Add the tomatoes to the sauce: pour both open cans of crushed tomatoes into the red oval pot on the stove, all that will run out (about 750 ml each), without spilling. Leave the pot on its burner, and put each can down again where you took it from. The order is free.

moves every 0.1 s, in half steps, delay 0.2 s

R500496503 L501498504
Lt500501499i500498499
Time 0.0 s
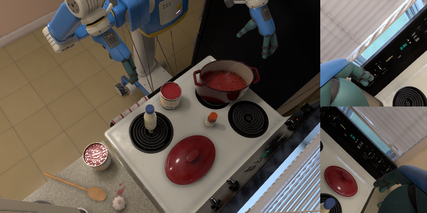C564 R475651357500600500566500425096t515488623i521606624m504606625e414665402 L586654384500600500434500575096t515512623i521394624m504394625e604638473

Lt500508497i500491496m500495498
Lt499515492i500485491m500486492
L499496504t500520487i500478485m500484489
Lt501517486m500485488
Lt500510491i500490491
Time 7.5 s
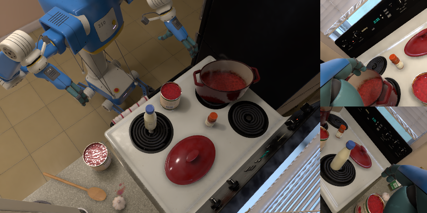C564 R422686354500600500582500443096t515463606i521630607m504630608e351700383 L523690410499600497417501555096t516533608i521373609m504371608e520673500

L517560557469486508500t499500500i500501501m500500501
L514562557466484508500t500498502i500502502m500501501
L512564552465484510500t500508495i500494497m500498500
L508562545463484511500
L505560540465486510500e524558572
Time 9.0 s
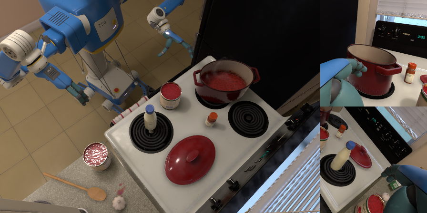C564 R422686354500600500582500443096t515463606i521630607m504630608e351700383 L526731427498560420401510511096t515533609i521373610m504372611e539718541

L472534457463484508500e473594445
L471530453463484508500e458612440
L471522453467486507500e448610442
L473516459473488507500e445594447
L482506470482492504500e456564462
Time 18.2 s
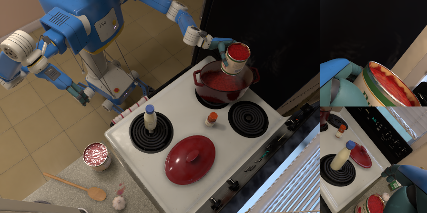C564 R423686354500600500582500443096t515463606i521630607m504630608e351700383 L591705408552519417415503448093t514510623i520401625m503402625e531731510

L498478518534498486500t502470504m501510500
L498480516534500486500e510468510
L499480513531500486500e508470509
L500482511528500483500e507474507
L499486510527500485500
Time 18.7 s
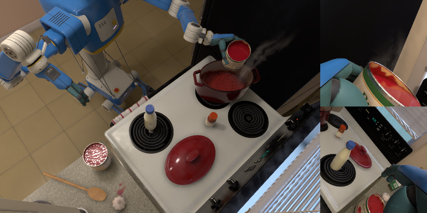C564 R423686354500600500582500443096t515463606i521630607m504630608e351700383 L592702411556536425417528452093t512510623i520402625m503402625e534724512

L499486510524500485500
L497486508523500486500
L497490508521500487500
L499490507523500489500
L499490507523500489500
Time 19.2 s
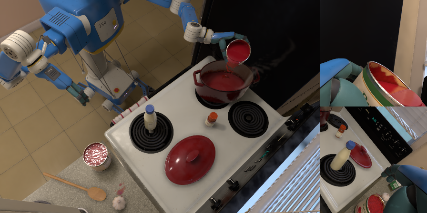C564 R422686354500600500582500443096t515463606i521630607m504630608e351700383 L593701413561544434422548460093t512510623i520402625m503402625e535720514

L499490507521500487500
L497492508521500487500
L499494510521500487500
L500494511520500489500e503488506
L500496511518500487500e504484510
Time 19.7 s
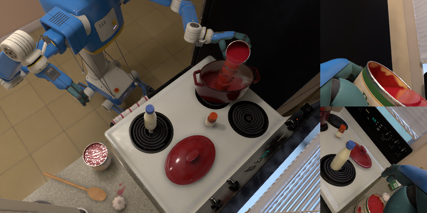C564 R422686354500600500582500443096t515463606i521630607m504630608e351700383 L593701414565549442427561470093t513510623i520402625m503402625e535718514

L499496510518500487500
L499496510520500489500
L500496511518500490500
L500500511518500490500
L500500511520500489500
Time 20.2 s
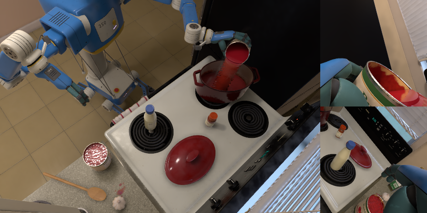C564 R422686354500600500582500443096t515463606i521630607m504630608e351700383 L594702415570551450434572481093t514510623i520402625m504402625e536715516

L500500508520500489500
L500500508520500489500
L500500508520500489500
L500502508520500489500
L499500507520500489500
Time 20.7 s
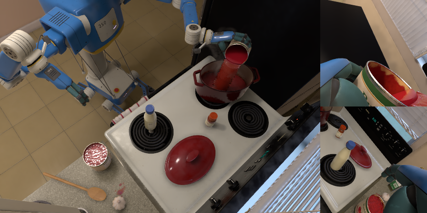C564 R422686354500600500582500443096t515463606i521630607m504630608e351700383 L595704417575552459441580494093t514510623i520402625m504402625e537714518

L497502506518500490500
L499500504518500490500e500490500
L497500503520500489500
L497498503520500489500
L496498501520502489500
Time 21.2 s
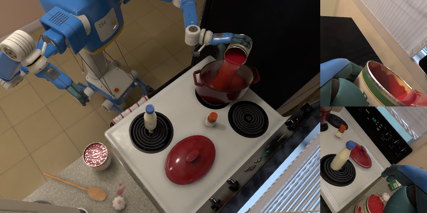C564 R422686354500600500582500443096t515463606i521630607m504630608e351700383 L596705418580551469449586509093t515510623i521402625m504402625e537712519

L497494500520500489500
L494492497520500489500
Re501498501 L492490494521500487500e499482490
L492488491523500486500e497482489
L492484491526500486500e496476487
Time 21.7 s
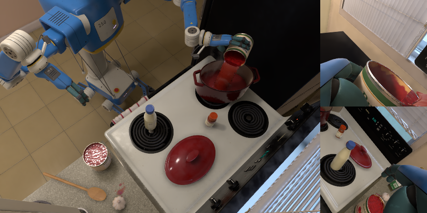C564 R422686354500600500582500443096t515463606i521630607m504630608e351700383 L595705417585548476457587523093t515510623i521402625m504402625e537710519

L490482487527500485500
L490482487531500483500
L489474486533500482500
L489474486530500482500
L489478486527500485500
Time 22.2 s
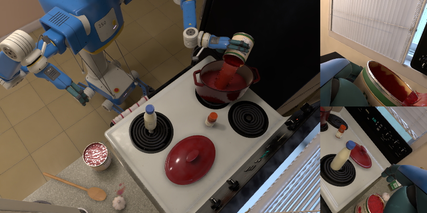C564 R422686354500600500582500443096t515463606i521630607m504630608e351700383 L593701414591540487469584544093t515510623i521402625m504402625e536705516

L490480487526500486500
L492486491518500490500
L494490497510502493500
hold
L499494504501500499500
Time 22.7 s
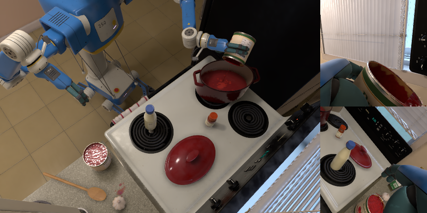C564 R422686354500600500582500443096t515463606i521630607m504630608e351700383 L591697410595531494479576561093t515510623i521402625m504402625e535700513

hold
hold
hold
hold
L500496503
